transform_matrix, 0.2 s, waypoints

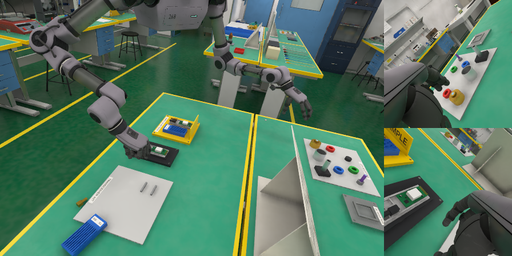R 269 -361 63, 0 1 -100, 73 69 1, 26, tips 15 18 124, 23 75 125, 5 43 74, -11 40 66, -27 37 59. L 545 388 128, 25 6 -97, -97 8 -24, 96, tips 15 12 123, 26 -105 124, 5 -106 125, -16 -106 122, -40 -102 103. Base. Camera 816 -712 641, -54 63 -56, 70 70 11
right matrix: -0.686 0.728 0.005 0.269 0.728 0.686 0.005 -0.361 0.001 0.007 -1.000 0.063; gripper: 0.026; thumb: 0.015 0.018 0.124; index: 0.023 0.075 0.125; middle: 0.005 0.043 0.074; ring: -0.011 0.040 0.066; little: -0.027 0.037 0.059
left matrix: -0.067 -0.966 0.250 0.545 -0.995 0.084 0.057 0.388 -0.076 -0.245 -0.967 0.128; gripper: 0.096; thumb: 0.015 0.012 0.123; index: 0.026 -0.105 0.124; middle: 0.005 -0.106 0.125; ring: -0.016 -0.106 0.122; little: -0.040 -0.102 0.103
base: 0.000 0.000 0.000

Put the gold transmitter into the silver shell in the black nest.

right matrix: -0.387 0.922 0.019 0.274 0.922 0.387 -0.013 -0.398 -0.019 0.012 -1.000 0.062; gripper: 0.027; thumb: 0.015 0.017 0.124; little: -0.027 0.038 0.059
left matrix: -0.067 -0.966 0.250 0.545 -0.995 0.084 0.060 0.389 -0.078 -0.244 -0.966 0.128
